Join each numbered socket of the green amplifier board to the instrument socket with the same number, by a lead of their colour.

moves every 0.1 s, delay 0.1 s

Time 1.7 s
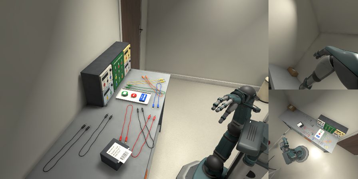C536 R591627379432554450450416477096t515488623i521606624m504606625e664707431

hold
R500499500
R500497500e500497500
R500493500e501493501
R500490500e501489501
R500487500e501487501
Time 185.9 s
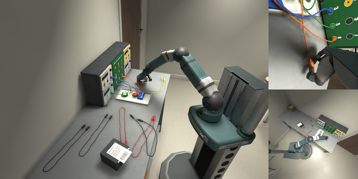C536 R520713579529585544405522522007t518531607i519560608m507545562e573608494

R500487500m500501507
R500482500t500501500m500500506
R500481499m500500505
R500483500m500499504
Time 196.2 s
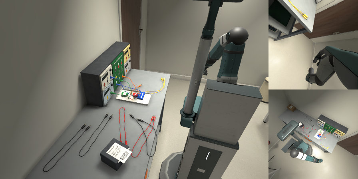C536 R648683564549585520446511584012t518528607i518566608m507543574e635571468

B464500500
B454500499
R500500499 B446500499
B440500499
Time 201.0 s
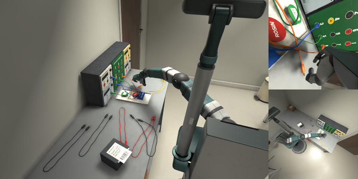C536 R510704561523585548409500542012t518528607i518566608m507543574e568631454

hold
R501506501
R502513502
R502516502
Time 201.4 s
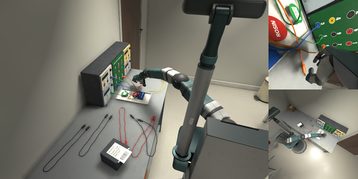C536 R510706562523585548409500542012t518528607i518566608m507543574e567632454

R502516502
R502514501500501501500
R501511501
R500511500
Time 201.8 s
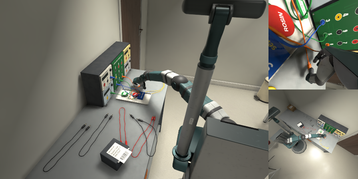C536 R510712562523585548410500543012t518528607i518566608m507543574e567636455

R500509500t500505500i500495500
R500506500
Ri500495500
Ri500495500
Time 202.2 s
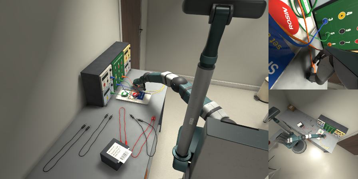C536 R510715563522585548410499543006t517531607i518562608m507543574e567639456

Ri500495500
R501503499t500502500
Rt500498500i500499500
Rt501503498i501496498m500500499
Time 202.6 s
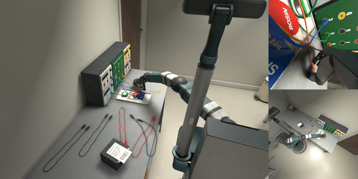C536 R510715562522585548410499543003t517533607i518559608m507543574e567639456

Rt501507496i501492496m500500497
R501501500t502510495i502490495
R501494500m500500497
R501484500t501508497i501492497m500500497
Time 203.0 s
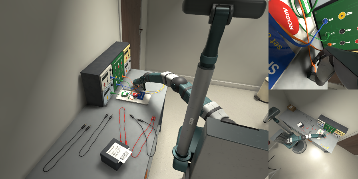C536 R510715562522585548410500543002t517533606i519557607m507544571e567639456

R500470499t501505498i501495499m500500497
R498461498500499500500i501496499m500500497
R492458495500498500500m500500497
R487458492500498500500t500504498m500500497
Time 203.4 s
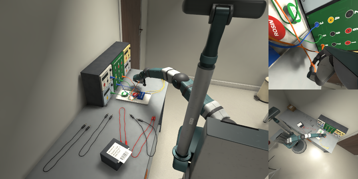C536 R510702562522585548409500542002t518533607i519557608m507544568e568632454

R483460490500497500500m500500497
R481465489500497500500
R484474490500497500500m500501498
R488482493
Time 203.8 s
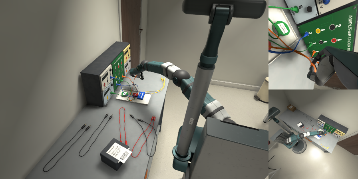C536 R502686558520585549408500539002t517534607i519557608m507544564e566624450

R494491496
R498498499
hold
R500500500500500500500
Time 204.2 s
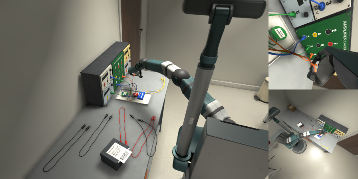C536 R500682556519585549407500537002t517534607i519557608m507545563e565623449

B501500500
B507500500
B518500501
B532500502
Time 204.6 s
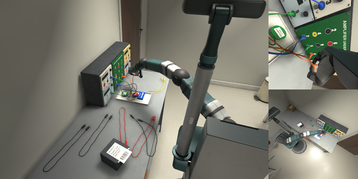C536 R500682558519585550407499537002t517534607i519557608m507545563e566623450

B543500503
B552500503
B558500503
B561500504
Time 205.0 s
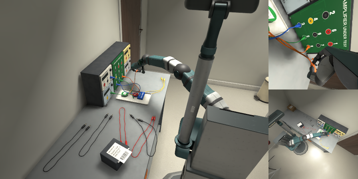C536 R506682576519585550407499537002t517534607i519557608m507545563e571623467

B562500504
B558500503
B552500503
B544500503
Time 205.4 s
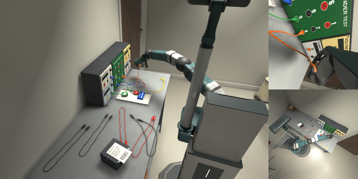C536 R513682600519585550407500536002t517534607i519557608m507545563e579623491

B533500502
B520500501
hold
hold
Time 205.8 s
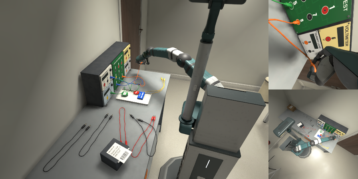C536 R516682612518585550406500535002t517534607i519557608m507545563e583623506

hold
hold
hold
hold
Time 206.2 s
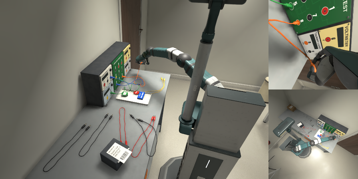C536 R516682611518585550406500535002t517534607i519557608m507545563e583623505

R500499498
R497500493500499500500
R493500485500498500500
R488499473500496500500
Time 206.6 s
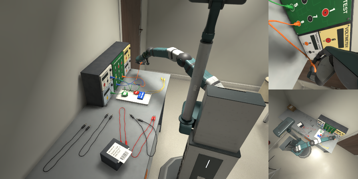C536 R515682609518585550406499534002t517534607i519557608m507545563e583622505

R483499462500495500500
R479499454500494500500
R477500450500493500500t502505497i501495497
R477500448499492500500t502506497i501494497
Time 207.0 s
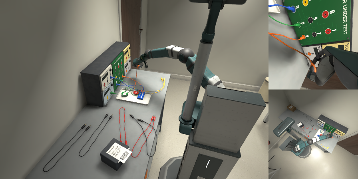C536 R507682592513585552404499526002t517534607i519557608m507545563e582611497

R476500448499492499500t502507496i501493496
R476500448499492500500t501509496i501492496
R476500449500492500500t501507496i501493496m500501499
R478500453500492500500t501504498i500496498
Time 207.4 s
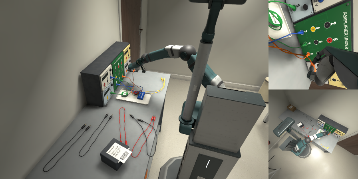C536 R496682570507585553401499515002t518534607i519557608m507545563e580601487

R481500459499493500500
R486500469499495500500
R491500479499497500500
R494500489
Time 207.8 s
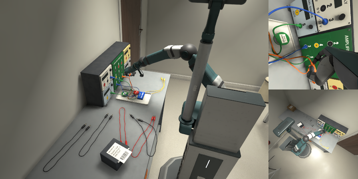C536 R489682554503585553400500506003t518534607i518557608m507546562e579597479

R498500496500499500500
hold
hold
hold
hold
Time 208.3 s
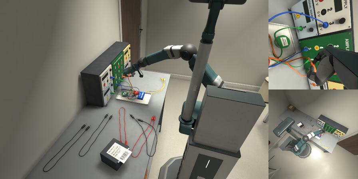C536 R488682552502585553400500504003t518534607i518557608m507546562e578597478

R500500500 B507500501
B519500501
B532500502
B543500502
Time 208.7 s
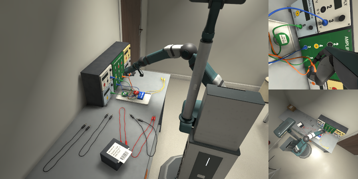C536 R489682557502585553400500504003t518534607i518557608m507546562e580597482

B552500503
B558500504
B561500504
B562500504
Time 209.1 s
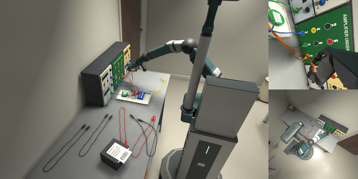C536 R496682579502585553400500503003t518534607i518557608m507546562e586597502

B558500503
B553500503
B545500502
B534500502
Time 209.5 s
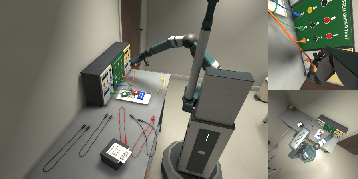C536 R502682601501585553400500503003t519534607i518557608m507546562e593597526

B521500501
B509500501
hold
Rt499504498
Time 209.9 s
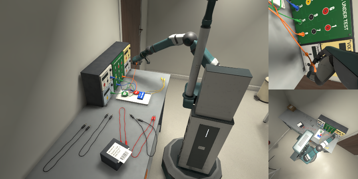C536 R504682608501585553400500502003t519534607i518557608m507546562e596597536

hold
hold
hold
hold
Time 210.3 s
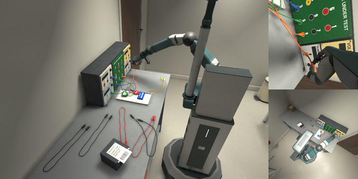C536 R504682608501585553400500502003t518534607i518557608m507546562e596597536

R507500497502498498500
R516500494503495495500
R525500491505492491500
R533500489507489489500
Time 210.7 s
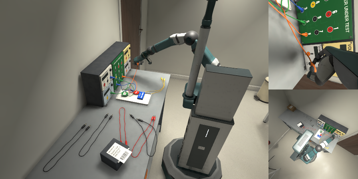C536 R509682606502583556400505497003t518534607i518557608m507546562e598595535

R541500486508486487500t500506497i501494497
R547500484509484485500t500507496
R549501484509483484500t501508496i502492496
R548501484508484484500t501509495
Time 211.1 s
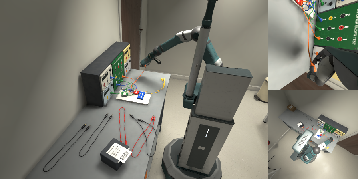C536 R527682600505573568406526478002t518534606i518557608m507546562e607586529

R544501486506485486500t501510495i502491495
R537501489505488488500
R528501492503491491500
R519500495502494494500
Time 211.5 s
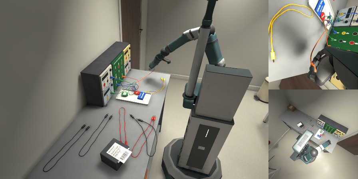C536 R544682594503566575419546463002t518534606i520557608m507546562e616579523

R510500498501497496500
hold
Rt500506497i500494497
Rt500504498i499496498
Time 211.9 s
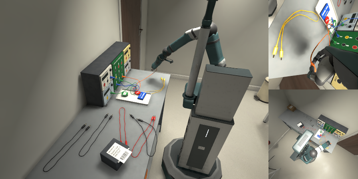C536 R548682593503565576423550460002t518534606i520557608m507546562e619577522

R501500500500500500500i500496498 B500500501
B500500508
B500500521
B500500536
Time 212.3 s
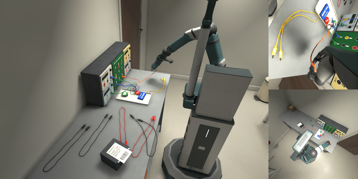C536 R546683592502565576424550459002t518534606i519557608m507546562e619577522

R499500499 B500500548
B500500558
B500500566
R500499499 B500500571
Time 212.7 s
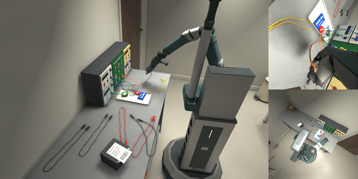C536 R530683576490565576431550448002t517534606i519557608m507546562e614577518

B500500572
B500500571
R500500500 B500500567
B500500559
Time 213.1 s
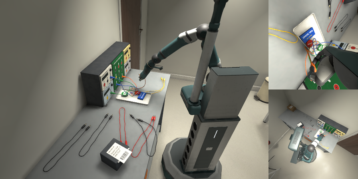C536 R513682549474565572444550434002t517534606i519557608m507546562e607577511

B500500548
B500500536
R500500501 B500500522
hold
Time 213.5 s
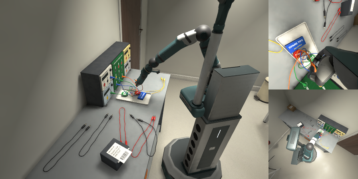C536 R505682531464565567453550427002t517534606i519557608m507546562e603577505

R501500501
hold
hold
hold
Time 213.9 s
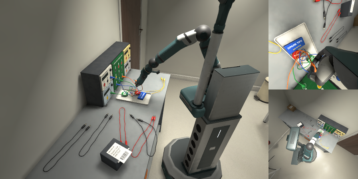C536 R505682530464565567454550427002t517534606i519557608m507546562e603577505

R500500509501500499500
R500500519503499498500
R499500531505498497500
R498500542506498495500
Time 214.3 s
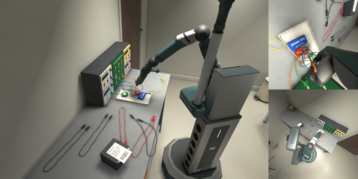C536 R505683536464563569456553428002t517534606i519557608m507546562e602578506

R498501550506498494500
R498502555507497493500
R499505557507496493500t501505497i501495497
R499508559506496493500t501506497i501494497
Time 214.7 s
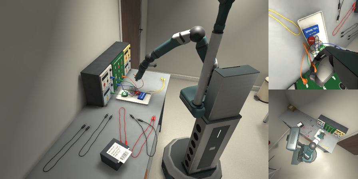C536 R504683558467560573464564432002t517534606i519557608m507546562e598581513

R499512558506496493500t501507496i501493496
R500515556505495493500t501508496i501492496
R500518555505495493500t501509495i501491495
R499520554504494493500
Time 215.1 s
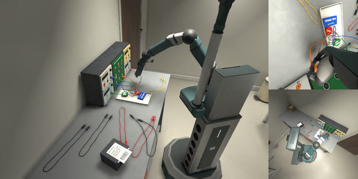C536 R504689582468558575477572435002t517534606i518557608m507546562e591589524

R499521551504494494500
R497520546503495495500t501510495
R493517536502496496500
R487515526
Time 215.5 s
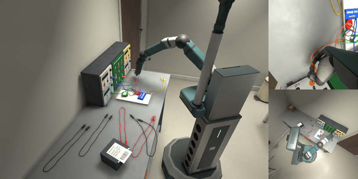C536 R502698603468557575489577437002t517534606i518557608m507546562e584601536

R482512517501499499500t501508496i501492496
R480510511500499500500t501505497i501495497
R481508507t501504498i501496498
R486505504
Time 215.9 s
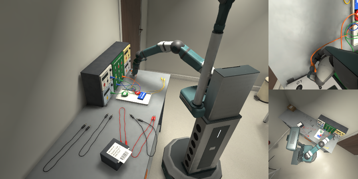C536 R494703610467558575492577437002t518534606i518557608m507546562e578613542

R493502502
R498501500
hold
R500500500
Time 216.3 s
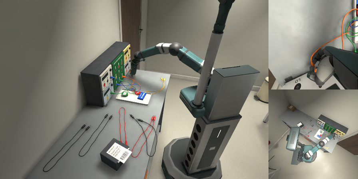C536 R492704611467557575491577437002t518534606i519557608m507546562e576618542

hold
hold
R496500501500501501500
R491499502500502502500
R490500502
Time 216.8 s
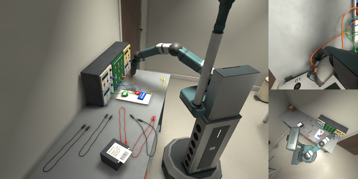C536 R490704611467557575490577437002t518534606i519557608m507546562e575619543

R492499502
hold
hold
R500500500
